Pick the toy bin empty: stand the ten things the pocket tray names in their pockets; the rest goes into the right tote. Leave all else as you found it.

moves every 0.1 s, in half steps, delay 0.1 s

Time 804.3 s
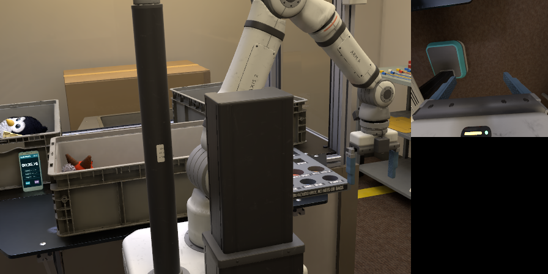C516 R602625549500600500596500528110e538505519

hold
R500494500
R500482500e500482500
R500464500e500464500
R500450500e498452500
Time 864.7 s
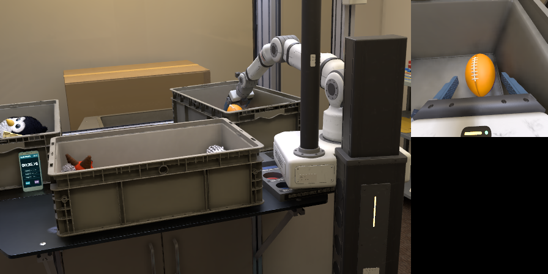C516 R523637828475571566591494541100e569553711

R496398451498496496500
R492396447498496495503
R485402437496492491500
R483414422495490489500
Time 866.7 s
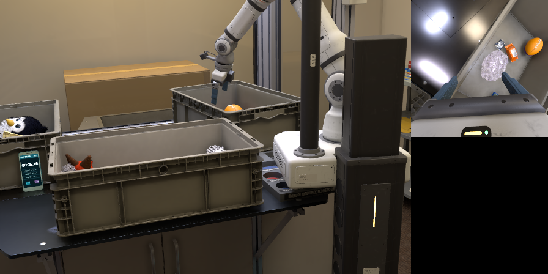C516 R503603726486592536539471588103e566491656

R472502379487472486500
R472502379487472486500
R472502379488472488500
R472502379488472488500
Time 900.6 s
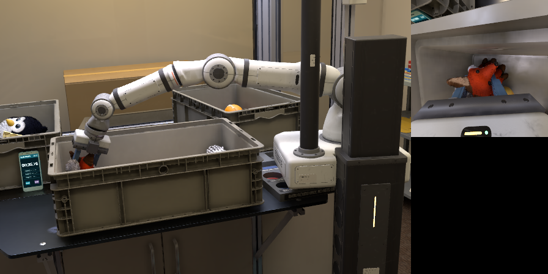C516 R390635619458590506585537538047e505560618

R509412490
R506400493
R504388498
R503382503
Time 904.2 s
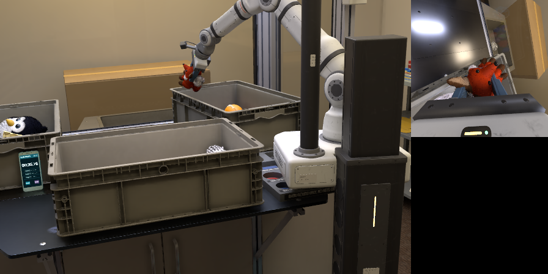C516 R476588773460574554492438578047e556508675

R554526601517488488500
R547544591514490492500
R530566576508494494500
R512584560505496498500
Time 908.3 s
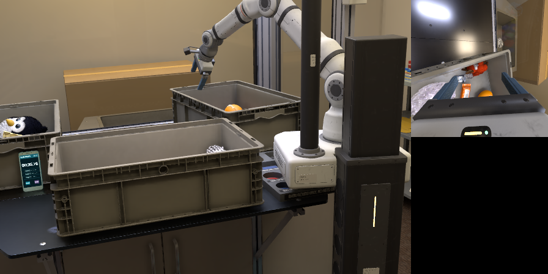C516 R479593773466581548475443578107e555511679

R492504379477500488500
R489506378477500488500
R489506378477500488500
R491506377478502490500
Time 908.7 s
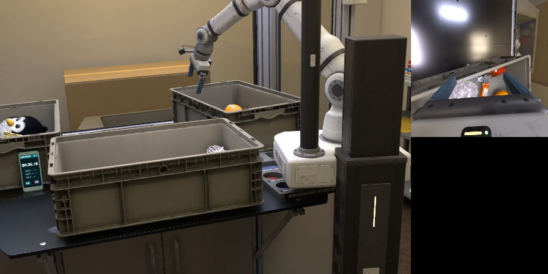C516 R478594749473589536472457586110e555503668

R494506378480502489500
R491504377479500487500
R491504377477500488500
R491504377477502488500
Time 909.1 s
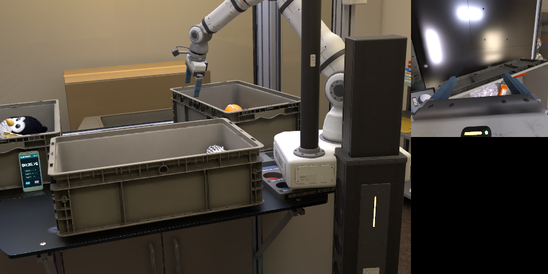C516 R476594724480595523470472591110e555498659

R492504379478502490500
R491504377478500490500
R491504377477500488500
R491502377477500488500
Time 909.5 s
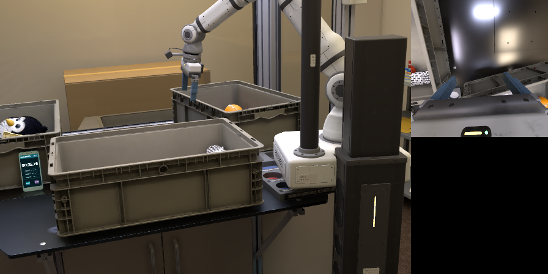C516 R475595699487599509469487594110e554495651

R491502377477502488500
R491502377477502488500
R491502377477500488500
R489502378478500490500
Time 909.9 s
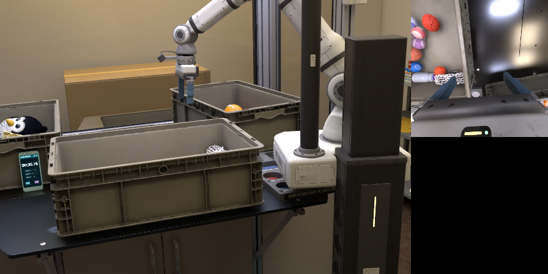C516 R474595674495600494470504595110e552494644

R491502377480500489500
R492504379479502487500
R490508380479502487500
R488514380478500490500
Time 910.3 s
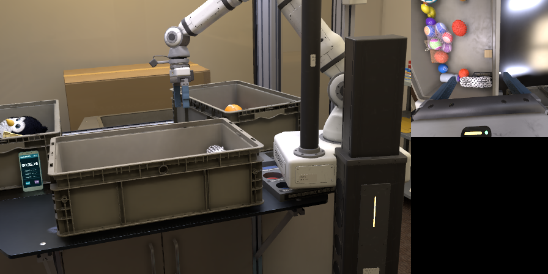C516 R472595649503598480471520594110e549494637

R492522383481500491500
R491532388483502492500
R492542394485502491500
R490550399486500493500
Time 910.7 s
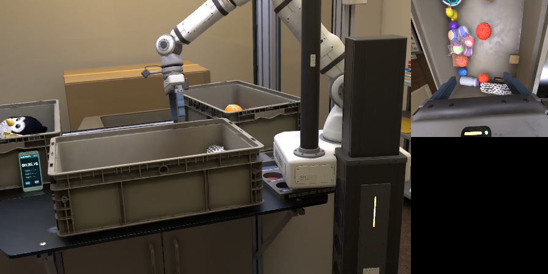C516 R471599626510594468473533590110e544497631

R491558407489500494500
R492564414489500496500
R494568422492500497500
R492568429493500499500
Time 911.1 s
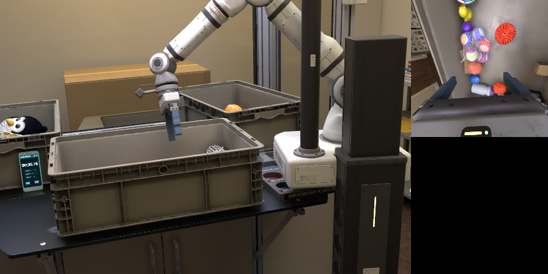C516 R469611606514591461475542588110e536503625

R494558443495502498500
R496542458
R498522477497500499500
R500508491
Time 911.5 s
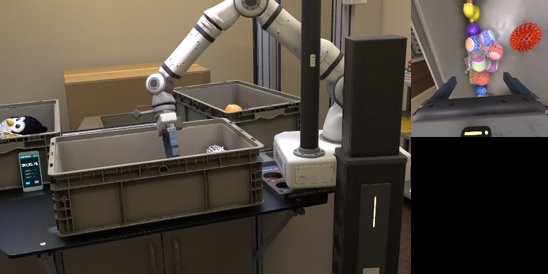C516 R468623594516589458477545586110e530509620

hold
hold
hold
R500516500
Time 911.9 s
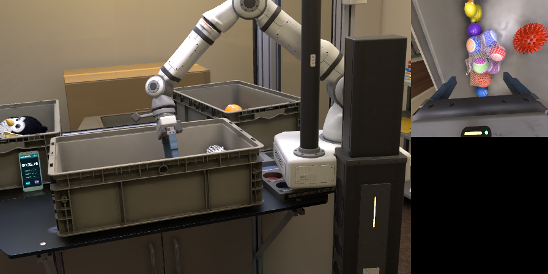C516 R468624593516589457476546586110e529510620

R500534500499500503500
R500544500
R501544502
R500542500
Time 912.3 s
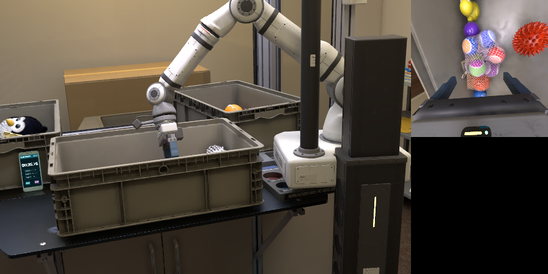C516 R468631593515589457476546585110e527513620

R502542499499502503500
R502542495
R505540491
R504540485
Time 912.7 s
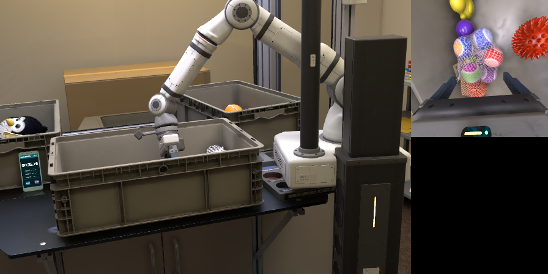C516 R468639592514589456476546585110e523517620

R505538482
R505538482
R506532484
R503524492
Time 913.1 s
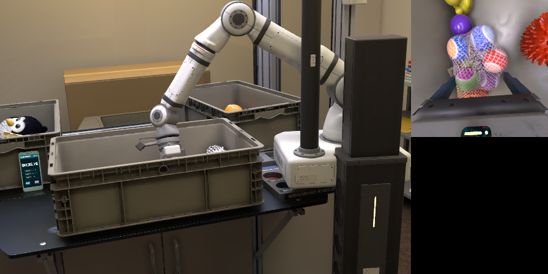C516 R469646589514588455476547585110e520521618

R501516497502500499460
R499512503504500500460
R499510503504502500460
R499510503506502499490
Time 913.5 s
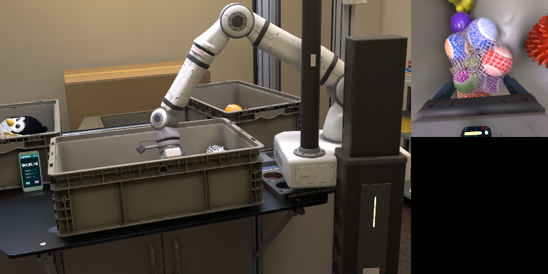C516 R470648587514588454476548584100e519523617

R499512503506500499490
R499512503507500501490
R500512504507502501490
R500512504506502499490
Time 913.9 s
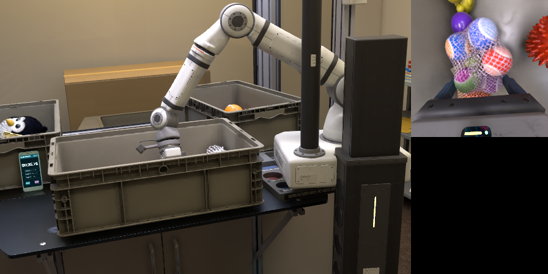C516 R470647587514588454476548584098e519523617

R499512503506500499490
R499512503507500501490
hold
hold
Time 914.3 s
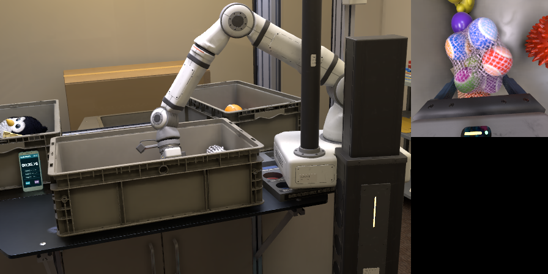C516 R470647587514588454476548584098e519523617

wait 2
R498492510
R496470515
R496450520
R500434520
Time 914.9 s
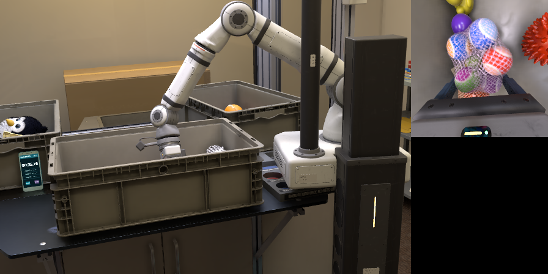C516 R469645589514589456476546585097e521521618

R504422529
R508416538
R517408547
R526404554500498500500
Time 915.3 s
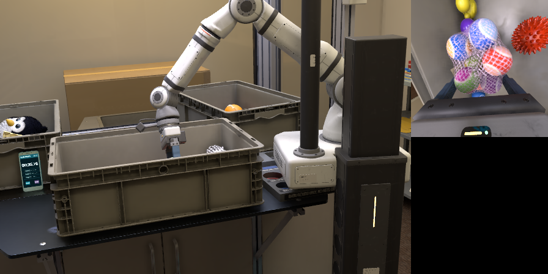C516 R470630594514589457476546586097e528511621

R530404557
R530406561500496500500
R532412567
R535418574500496500500
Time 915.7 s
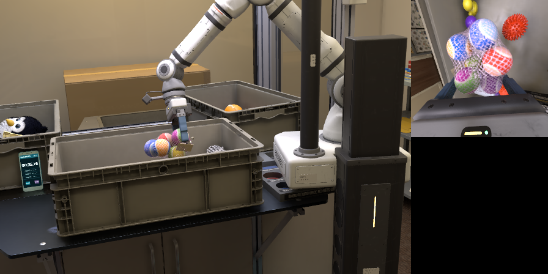C516 R475611606514589457475545585097e540500626

R541432582502496499500
R544444590502494499500
R546460598500494500500
R548474601500494500500
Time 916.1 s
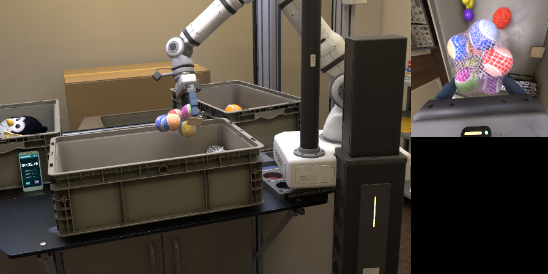C516 R483597623515589458472545585097e551492632

R549486605502492499500
R551494604503492501500
R551500604503492501500
R551500604503492501500
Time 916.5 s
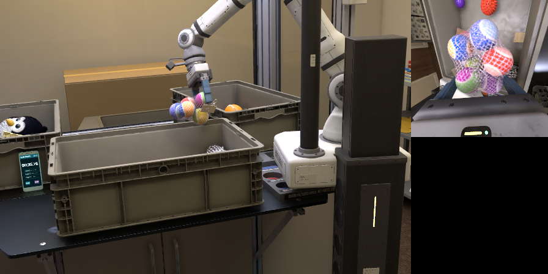C516 R493593644516590459468544584097e557490639

R549500605503492501500
R549500605503492501500
R549502605500492500500
R550500607500492500500
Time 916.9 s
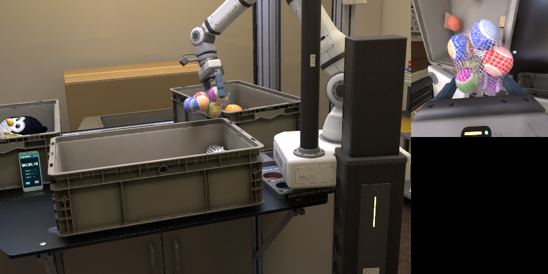C516 R503593665518590461463543583097e561490647

R550500607503492501500
R551500604503492501500
R548500603503492501500
R549500605502492499500
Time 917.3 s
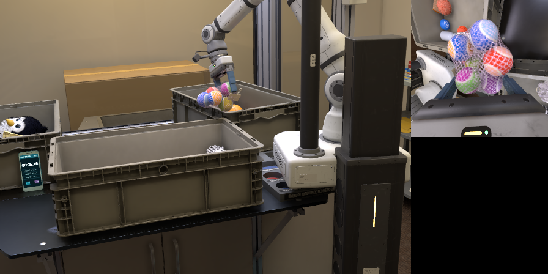C516 R513593687519591462458542581097e563492656

R550500607502492499500
R551500604500492500500
R549500605501492502500
R549502605503494501500
